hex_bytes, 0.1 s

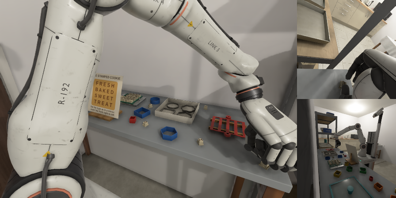R 335 349 327, -1 100 -1, 46 0 -89, 6, tips 25 46 154, 25 87 157, 9 61 105, -14 57 94, -30 56 84. Base. Camera 1189, -1 39 92, 100 2 0

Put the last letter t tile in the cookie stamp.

7FE80081C800800800F998018168008087E8803800800800800800800800800800800800800
